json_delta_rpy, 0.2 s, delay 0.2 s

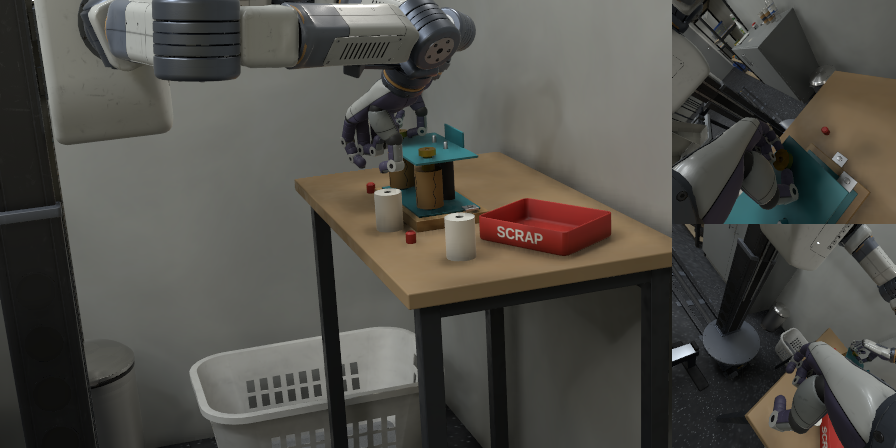R 372 -359 178, 0 0 -100, -40 92 0, 21, tips 16 21 107, 17 72 107, 6 44 74, -10 40 66, -21 39 59. L 543 102 114, 1 0 -100, 95 -32 0, 15, tips 17 -25 106, 18 -65 108, 6 -43 74, -10 -40 66, -21 -39 60. Base. Camera -4 -1795 540, 21 94 -28, 97 -24 -8

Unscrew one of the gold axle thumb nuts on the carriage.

{"right": {"grip": 0.23}, "left": {"position": {"x": 1.7, "y": 0.3, "z": 0.6}, "rotation": {"roll": 0.3, "pitch": 0.1, "yaw": 22.6}, "grip": 0.00, "thumb": {"thumb_x": 0.3, "thumb_y": -2.1, "thumb_z": -0.6}, "index": {"index_x": 0.0, "index_y": 3.0, "index_z": -0.5}, "middle": {"middle_x": 0.0, "middle_y": -0.1, "middle_z": -1.8}, "ring": {"ring_x": 0.0, "ring_y": -0.5, "ring_z": -1.8}, "little": {"little_x": 0.1, "little_y": -1.6, "little_z": -1.8}}}
